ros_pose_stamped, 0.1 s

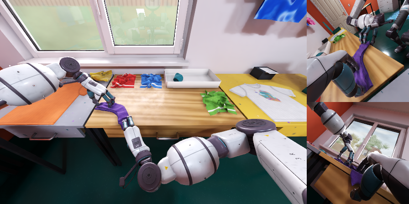R 576 130 745, 75 33 -57, 53 22 82, 70, tips 21 13 153, 30 103 155, 6 103 155. L 735 313 782, 1 0 -100, 13 99 0, 60, tips 22 -18 154, 30 -98 155, 6 -99 154. Base. Head 0 42. Camera 265 0 1221, 74 0 -67, 0 -100 0
right_pose: {position: {x: 0.5758, y: 0.1296, z: 0.7448}, orientation: {x: 0.487, y: 0.741, z: 0.389, w: 0.251}}
right_gripper: {position: 0.0704}
right_thumb: {thumb_x: 0.0211, thumb_y: 0.0125, thumb_z: 0.1533}
right_index: {index_x: 0.0300, index_y: 0.1032, index_z: 0.1548}
right_middle: {middle_x: 0.0059, middle_y: 0.1033, middle_z: 0.1547}
left_pose: {position: {x: 0.7345, y: 0.3132, z: 0.7825}, orientation: {x: 0.063, y: 0.998, z: -0.002, w: 0.005}}
left_gripper: {position: 0.0600}
left_thumb: {thumb_x: 0.0216, thumb_y: -0.0180, thumb_z: 0.1536}
left_index: {index_x: 0.0297, index_y: -0.0982, index_z: 0.1546}
left_middle: {middle_x: 0.0063, middle_y: -0.0985, middle_z: 0.1543}
base: {forward: 0.0000, left: 0.0000, turn_left: 0.000}
head: {pan: 0.001, tilt: 0.732}

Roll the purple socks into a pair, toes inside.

right_pose: {position: {x: 0.5887, y: 0.1347, z: 0.7447}, orientation: {x: 0.487, y: 0.741, z: 0.389, w: 0.251}}
right_gripper: {position: 0.0702}
right_thumb: {thumb_x: 0.0212, thumb_y: 0.0129, thumb_z: 0.1533}
right_index: {index_x: 0.0299, index_y: 0.1027, index_z: 0.1547}
right_middle: {middle_x: 0.0060, middle_y: 0.1034, middle_z: 0.1547}
left_pose: {position: {x: 0.7343, y: 0.3131, z: 0.7797}, orientation: {x: 0.064, y: 0.998, z: -0.002, w: 0.003}}
left_gripper: {position: 0.0615}
left_thumb: {thumb_x: 0.0223, thumb_y: -0.0171, thumb_z: 0.1536}
left_index: {index_x: 0.0299, index_y: -0.0983, index_z: 0.1548}
left_middle: {middle_x: 0.0064, middle_y: -0.0992, middle_z: 0.1543}
base: {forward: 0.0001, left: 0.0001, turn_left: 0.000}
